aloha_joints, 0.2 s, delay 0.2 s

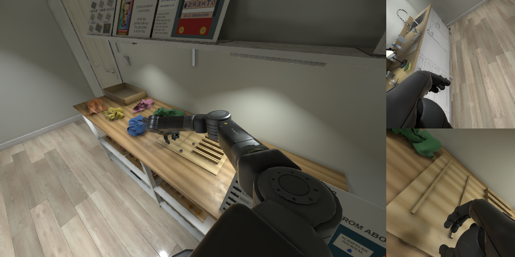R joints 74 37 -89 69 46 -92 114, 572 -357 62, 0 0 -100, 21 -98 0, 28, tips 15 25 124, 24 68 126, 6 69 125, -10 40 66, -21 39 59. L joints 100 94 -61 141 83 -105 70, 277 382 343, 0 0 -100, -87 -50 0, 96, tips 15 12 123, 21 -106 124, 4 -106 125, -13 -107 122, -28 -104 102. Torso joints 378. Base. Head -43 39. Camera 55 -58 622, 57 -54 -62, -68 -73 0
[1.741, 1.644, -1.062, 2.464, 1.453, -1.833, 1.229, 1.00, 0.015, 0.012, 0.123, 0.021, -0.106, 0.124, 0.004, -0.106, 0.125, -0.013, -0.107, 0.122, -0.028, -0.104, 0.102, 1.295, 0.638, -1.546, 1.197, 0.812, -1.609, 1.989, 0.30, 0.015, 0.025, 0.124, 0.024, 0.068, 0.126, 0.006, 0.069, 0.125, -0.010, 0.040, 0.066, -0.021, 0.039, 0.059, 0.378, 0.000, 0.000, 0.000, -0.753, 0.673]

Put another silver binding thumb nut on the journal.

[1.739, 1.646, -1.063, 2.466, 1.451, -1.831, 1.230, 1.00, 0.015, 0.012, 0.123, 0.021, -0.106, 0.124, 0.004, -0.106, 0.125, -0.013, -0.107, 0.122, -0.028, -0.104, 0.102, 1.316, 0.705, -1.557, 1.317, 0.833, -1.652, 2.020, 0.30, 0.014, 0.025, 0.124, 0.024, 0.068, 0.126, 0.007, 0.069, 0.126, -0.010, 0.040, 0.066, -0.021, 0.039, 0.059, 0.378, 0.000, 0.000, 0.000, -0.751, 0.672]
